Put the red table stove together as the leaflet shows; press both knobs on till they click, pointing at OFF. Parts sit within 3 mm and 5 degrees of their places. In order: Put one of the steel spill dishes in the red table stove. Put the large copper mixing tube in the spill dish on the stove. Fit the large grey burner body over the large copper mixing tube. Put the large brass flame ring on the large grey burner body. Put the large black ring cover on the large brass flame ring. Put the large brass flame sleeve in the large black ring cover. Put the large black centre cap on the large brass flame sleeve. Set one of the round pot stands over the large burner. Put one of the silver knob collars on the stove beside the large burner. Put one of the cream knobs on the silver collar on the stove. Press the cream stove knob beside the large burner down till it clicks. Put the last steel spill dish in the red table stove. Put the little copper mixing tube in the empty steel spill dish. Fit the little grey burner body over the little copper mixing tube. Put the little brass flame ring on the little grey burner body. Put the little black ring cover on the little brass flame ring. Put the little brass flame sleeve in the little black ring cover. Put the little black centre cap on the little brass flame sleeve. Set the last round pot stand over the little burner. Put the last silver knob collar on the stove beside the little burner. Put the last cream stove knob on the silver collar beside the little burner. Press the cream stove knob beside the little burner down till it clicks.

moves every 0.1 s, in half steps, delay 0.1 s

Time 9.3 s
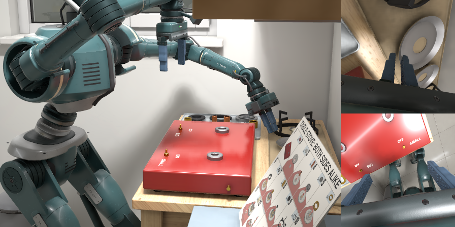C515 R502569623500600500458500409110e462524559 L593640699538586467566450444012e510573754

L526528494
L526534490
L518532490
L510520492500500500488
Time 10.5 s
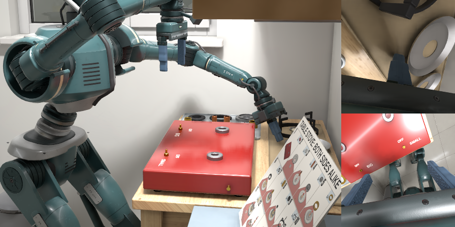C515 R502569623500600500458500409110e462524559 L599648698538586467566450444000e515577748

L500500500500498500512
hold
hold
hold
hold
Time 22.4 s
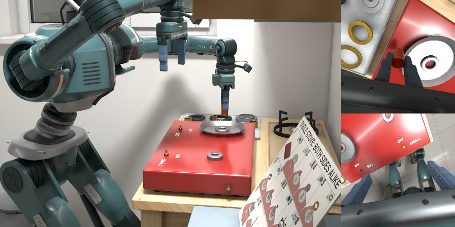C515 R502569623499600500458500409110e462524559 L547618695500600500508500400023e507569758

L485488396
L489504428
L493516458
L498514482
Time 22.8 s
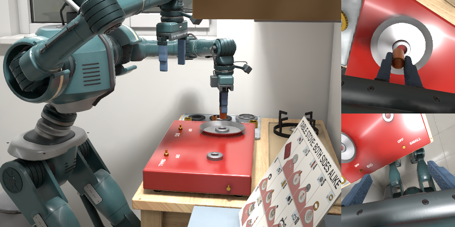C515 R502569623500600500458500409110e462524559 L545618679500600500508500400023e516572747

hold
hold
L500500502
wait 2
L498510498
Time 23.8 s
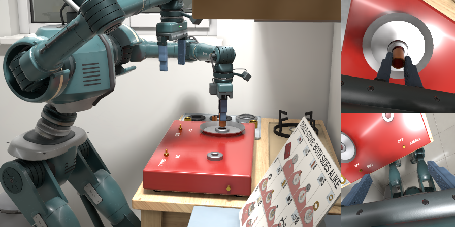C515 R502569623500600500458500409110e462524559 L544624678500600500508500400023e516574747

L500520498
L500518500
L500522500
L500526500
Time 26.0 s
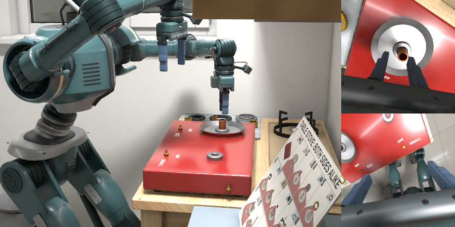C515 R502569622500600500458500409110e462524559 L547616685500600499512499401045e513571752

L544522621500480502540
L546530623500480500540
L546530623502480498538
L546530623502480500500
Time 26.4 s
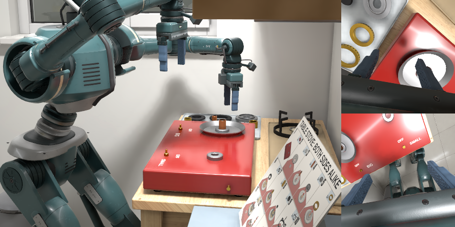C515 R502569623500600500458500409110e462524559 L556621711500600499527499404081e501569762

L544530621500482500500
L544532623500480500500
L546530623500480500500
L546530621502480500500
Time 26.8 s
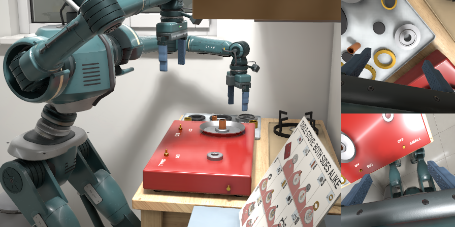C515 R502569623500600500458500409110e462524559 L566627737499600499540499408101e497567765

L546530621502482498500
L544530621502482498500
L541526607500482498500e530510482
L537524592500484500500
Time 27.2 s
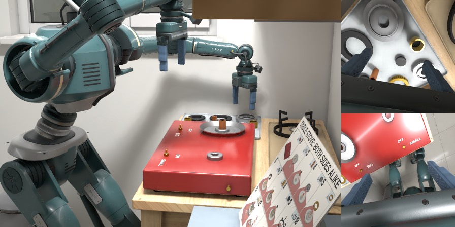C515 R502569623500600500458500409110e462524559 L574633762500600499552499415101e500569763

L529516568502488500500
L517512542502494500500
L510506518
hold
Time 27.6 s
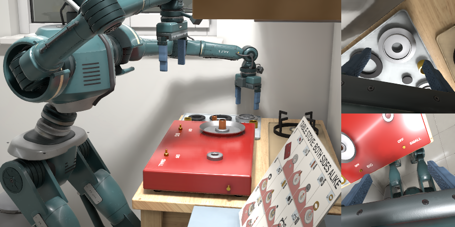C515 R502569623500600500458500409110e462524559 L578636773500600500557500418101e505572759

hold
hold
hold
hold
L500514500
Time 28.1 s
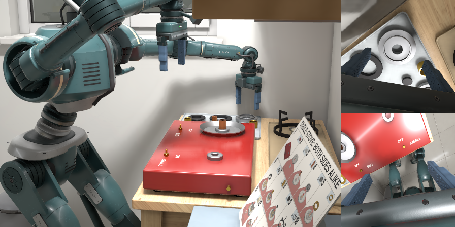C515 R502569623500600500458500409110e462524559 L578636773500600500557500418101e505572759

L498530500
L498550500
L498558502
L498550500
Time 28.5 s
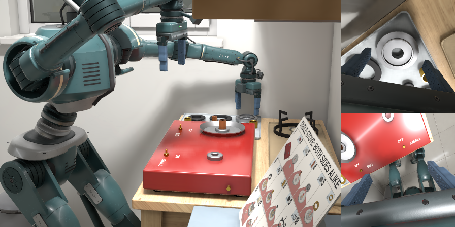C515 R502569623500600500458500409110e462524559 L578645773500600500557500418101e506575757

L500532500500500500484
L500516500
hold
hold
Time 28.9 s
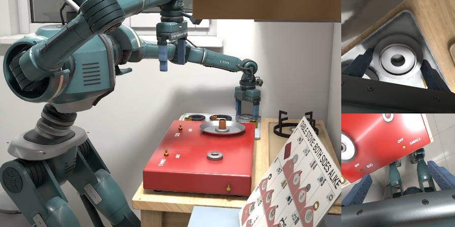C515 R502569623500600500458500409110e462524559 L578649773500600500557500418091e507576756

hold
L500500500500500500493
L500500500500500500504
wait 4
L500486498
L498470494
L490446474
L479432448
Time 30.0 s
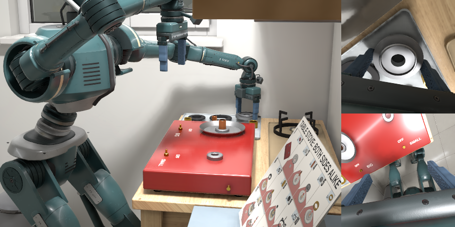C515 R502569623499600500458500409110e462524559 L577642769500600500557500418091e505573759

L469438416
L459454393
L452464379
L452464377
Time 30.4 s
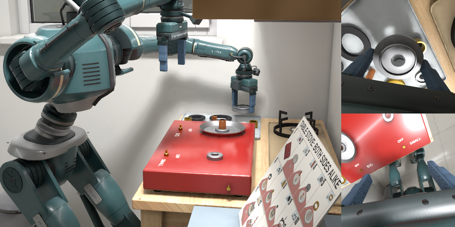C515 R502569623499600500458500409110e462524559 L569633750500600500557500418091e497568765

L452464377
L452466377
L452466377
L454466377
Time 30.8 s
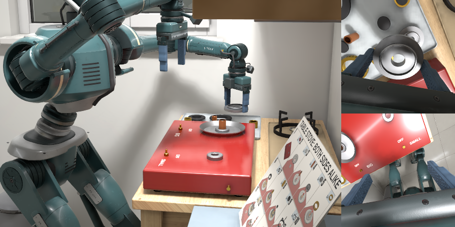C515 R502569623499600500458500409110e462524559 L559626725500600500557500418091e497567765

L454466377500500500500
L456466381e544506469
L459468389
L463472400
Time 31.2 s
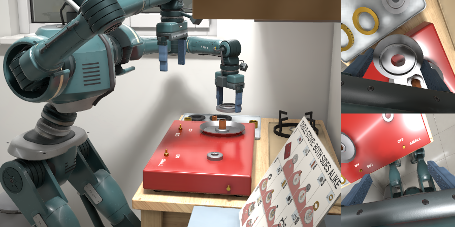C515 R502569623500600500458500409110e462524559 L550619699500600500557500418091e505569759

L473482430
L483488458
L492494480
hold
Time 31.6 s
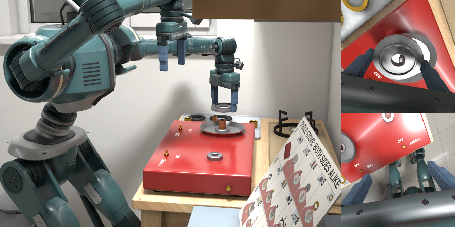C515 R502569623500600500458500409110e462524559 L546617689500600500557500418091e510570754

hold
hold
L500500490
L498500476
L493504456
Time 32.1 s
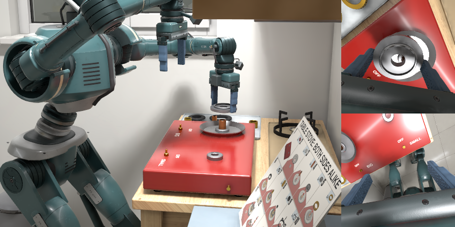C515 R502569623500600500458500409110e462524559 L546617685500600500557500418091e512571753

L491508444
L493518456
L496526476
L498526494
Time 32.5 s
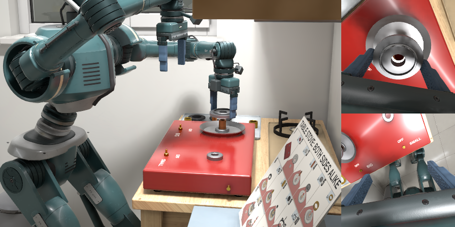C515 R502569622500600500458500409110e462524559 L544620678500600500557500418091e516574747

L500524498
L500524500
L500528500
L500524500
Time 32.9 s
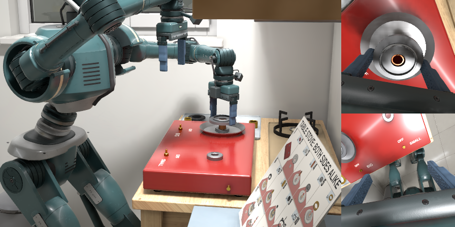C515 R502569623500600500458500409110e462524559 L545626678500600500557500418091e516575747

L500516500
L500508500
hold
hold
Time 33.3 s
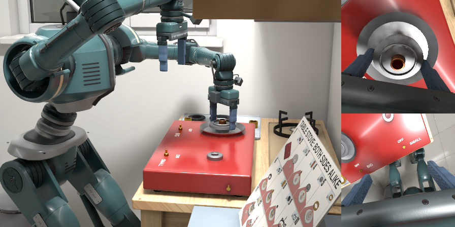C515 R502569623500600500458500409110e462524559 L545629678500600500557500418091e516576747

hold
L500500500500500498510
L500500500500500498509
hold
hold
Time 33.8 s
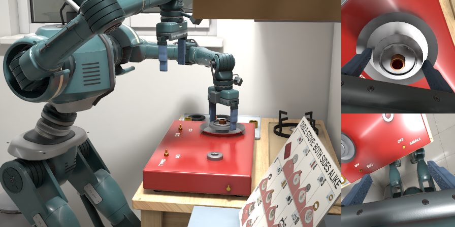C515 R502569623500600500458500409110e462524559 L545629678501600500557499418100e516576747

L500492500
L500478500
L496458508
L492434520
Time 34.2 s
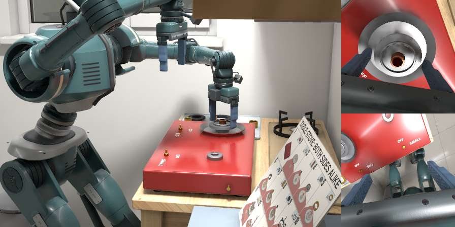C515 R502569622500600500458500409110e462524559 L544624678501600500557500418100e516575747

L481440548500500502503
L467474586
L455508615
L452524623
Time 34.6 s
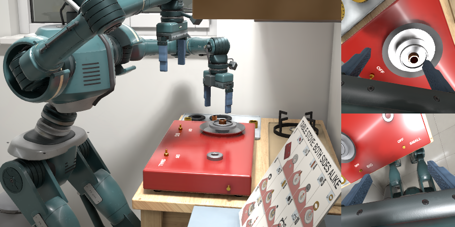C515 R502569623499600500458500409110e462524559 L538618694500600500557500418103e504569760

L452526621
L453526619
L454530621e375452548
L453532619
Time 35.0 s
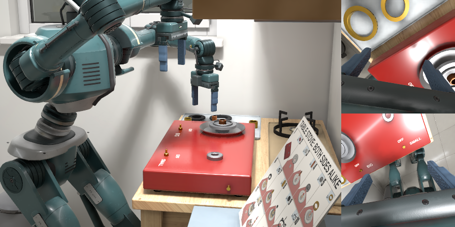C515 R502569623500600500458500409110e462524559 L528623719500600500557500418103e478559774

L457540607
L465554588
L477554562
L486542538
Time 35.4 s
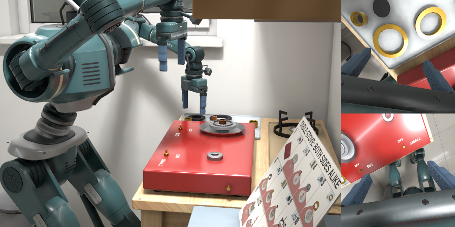C515 R502569623500600500458500409110e462524559 L521633738500600500557500418103e462552776

L492526518
L496512506500498500500
hold
hold
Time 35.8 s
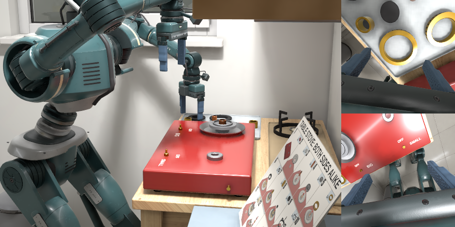C515 R502569623500600500458500409110e462524559 L520637741500600500557500418103e461551776

L502512500
L502530498
L500550498e522514500
L500558498
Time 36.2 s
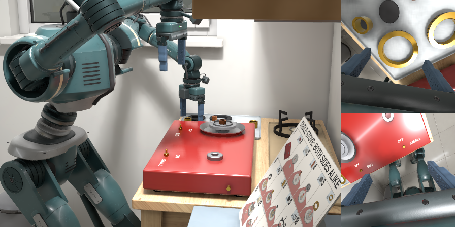C515 R502569623500600500458500409110e462524559 L520643740500600500557500418103e464553776

L500548500
L500530500500500500483
L500514500
L500506500
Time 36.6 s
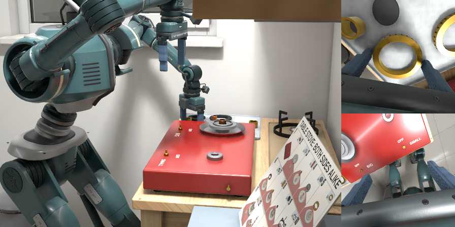C515 R502569623500600500458500409110e462524559 L520650740500600500557500418092e468554776

hold
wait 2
L500490498500500500490
L502472496
L508440486
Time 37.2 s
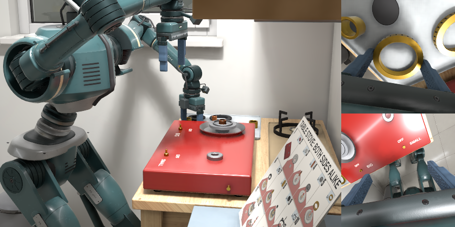C515 R502569623499600500458500409110e462524559 L520648740500600500557500418091e467554776

L514414470
L521408444
L531414420
L539428402
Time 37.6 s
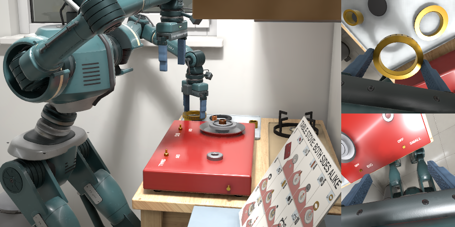C515 R502569623500600500458500409110e462524559 L524630729500600500557500418091e469555776

L545442393
L545456387
L547462381
L547466383
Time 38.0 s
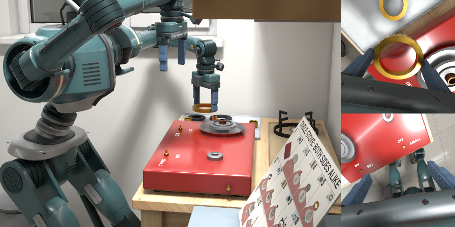C515 R502569623500600500458500409110e462524559 L534620706500600500557500418091e492565768

L547470383500502498500e613534421
L541480391
L537490406
L525504434
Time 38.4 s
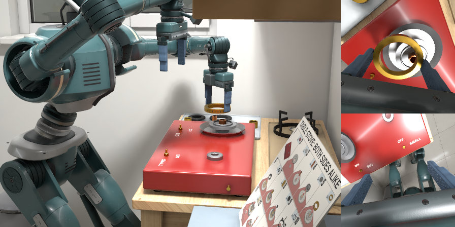C515 R502569622500600500458500409110e462524559 L543616683500600500557500418091e513571751

L516510462
L506508484
hold
hold
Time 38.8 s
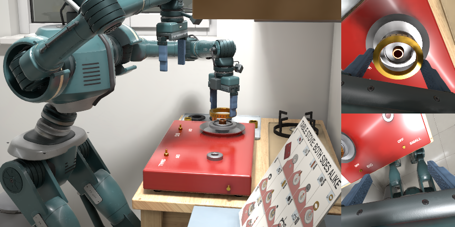C515 R502569623500600500458500409110e462524559 L545617678500600500557500418091e517572747

hold
L498508500
L498518498
L500528498
L500530498
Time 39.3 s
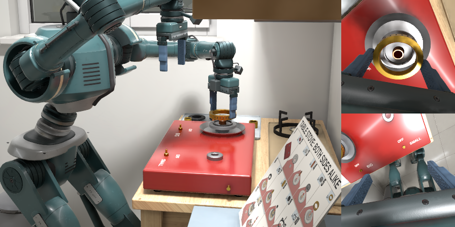C515 R502569623500600500458500409110e462524559 L544620678500600500557500418091e516574747

L500524500
L498514500
L500506500
hold
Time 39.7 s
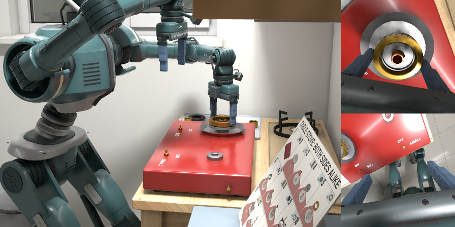C515 R502569623500600500458500409110e462524559 L544625678500600500557500418091e516575747

L500498500
hold
L500500500500500500510
L500500500500500500508
hold
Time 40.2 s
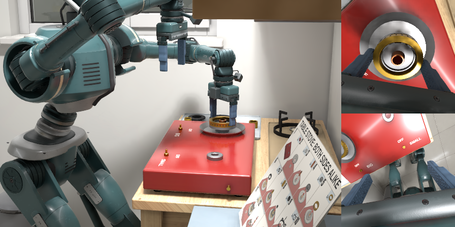C515 R502569623500600500458500409110e462524559 L544625678500600500557500418097e516575747

hold
L500498500
L500486502
L500474510
L502466538
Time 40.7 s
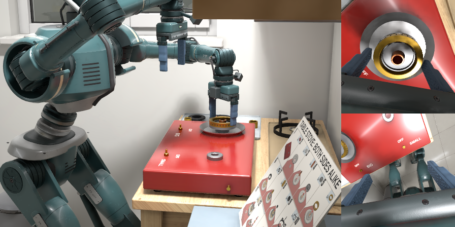C515 R502569623500600500458500409110e462524559 L545623678500600500557500418099e516574747

L505466570502500498500
L509480600
L509500616502500498500
L510514626502500498500
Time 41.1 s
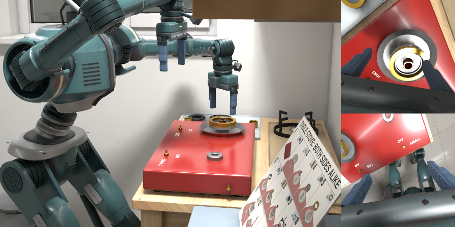C515 R502569623500600500458500409110e462524559 L546618694502600501557500418099e505569759

L510520626502500498500
L510520626502498496500
L510520626
L510520628504500498500
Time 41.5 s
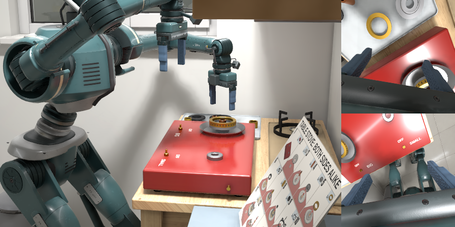C515 R502569623500600500458500409110e462524559 L548622720504600502557499418099e488563770

L510520626504500498500
L512520624502500496500e448484519
L510520626502500496500e460490513
L512522626504500496500e470492508
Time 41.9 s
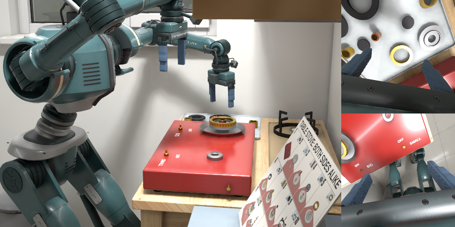C515 R502569623500600500458500409110e462524559 L550627750506600503557499418099e477559774

L510524624e482490504
L509528610502500498500e492498502
L507530592502500498500
L507530558
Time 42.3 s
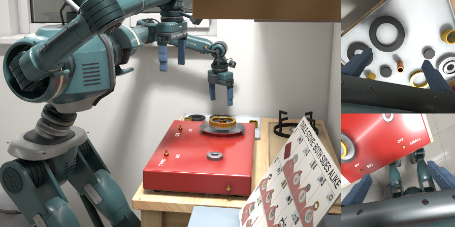C515 R502569623500600500458500409110e462524559 L552631772508600505557500418099e475558775

L502526530502500498500
L502516508
hold
hold
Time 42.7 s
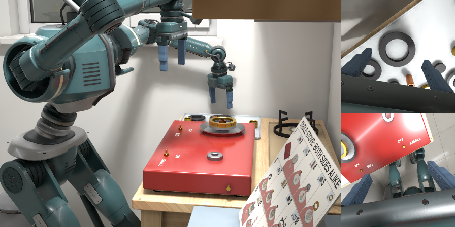C515 R502569623500600500458500409110e462524559 L552636778509599506557500418099e476559774

hold
hold
L500514500
L498530500
L498548498
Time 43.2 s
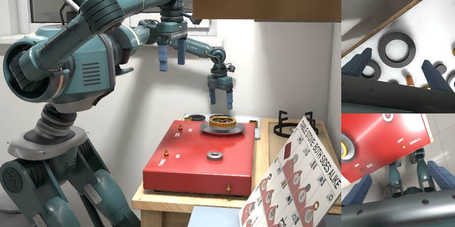C515 R502569623500600500458500409110e462524559 L552639778509599506557500418099e477559774

L500558498
L500548498
L498530500500500500490
L500514500
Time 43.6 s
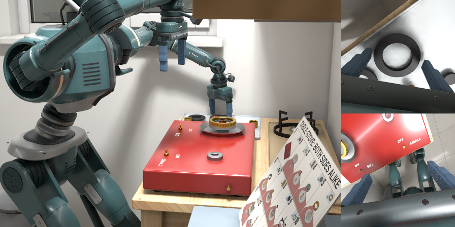C515 R502569623500600500458500409110e462524559 L552648778509599506557500418094e480560773

L502506500
L500508500
hold
hold
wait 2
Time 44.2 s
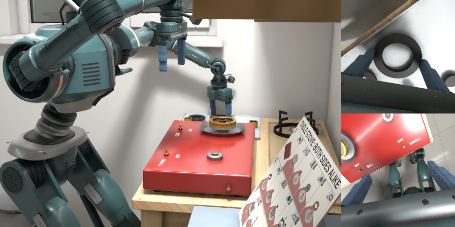C515 R502569622500600500458500409110e462524559 L552648778508599507557501418090e481561773

hold
L500502500500500500500
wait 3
L500500500500500500500
hold
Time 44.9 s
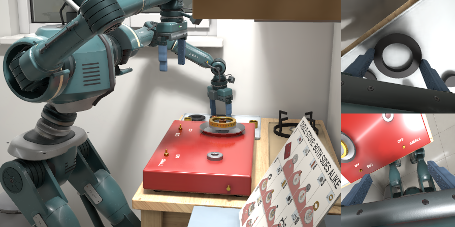C515 R502569622500600500458500409110e462524559 L552648778508599507557501418089e481561773

hold
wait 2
L500502500500500500512
hold
hold
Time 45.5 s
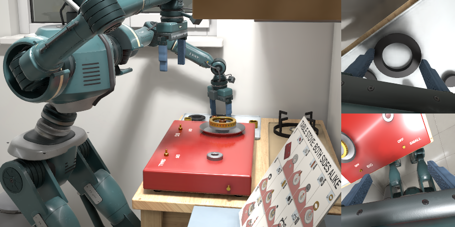C515 R502569622500600500458500409110e462524559 L552648777508599507557501418096e481561773

hold
hold
hold
L500494500
L498488500498500498500
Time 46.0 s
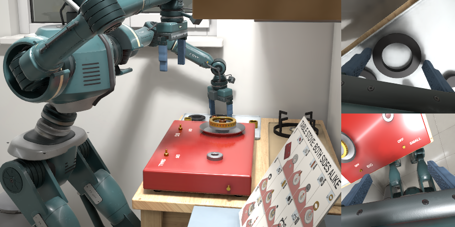C515 R502569623500600500458500409110e462524559 L552648778508599507557501418101e481561773

L498470500
L500448500
L502442500
L500456500
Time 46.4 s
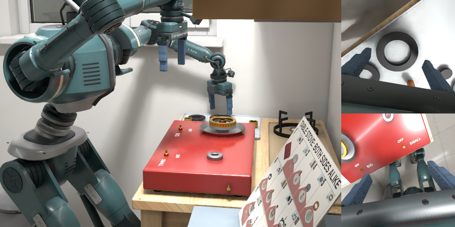C515 R502569623500600500458500409110e462524559 L552639778509599506557500418101e477558774

L500474500
hold
hold
hold
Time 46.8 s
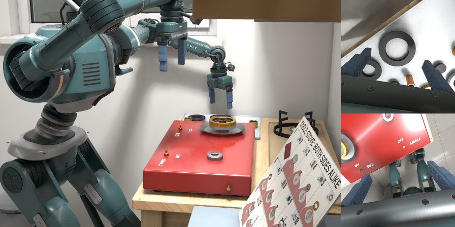C515 R502569623500600500458500409110e462524559 L552636778509599506557500418101e476558774

L500500500
hold
L502500500
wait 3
L500514500
